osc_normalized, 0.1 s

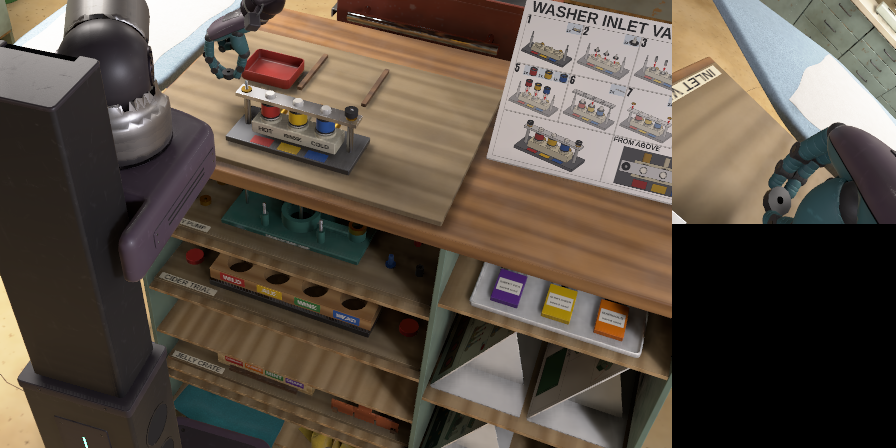R 584 78 961, 1 -1 -100, -6 100 -1, 17, tips 15 30 124, 23 62 125, 6 62 125, -10 41 57, -21 41 52. Base. Camera -692 -507 1856, 70 20 -68, 29 -96 3

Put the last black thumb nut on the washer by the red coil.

[-0.034, -0.031, 0.047, 0.003, 0.004, 0.324, 0.95, 0.000, 0.000, 0.000, 0.000, 0.000, 0.000, 0.000, 0.000, 0.000, 0.000, 0.000, 0.000, 0.000, 0.000, 0.000, 0.000, 0.000, 0.000]
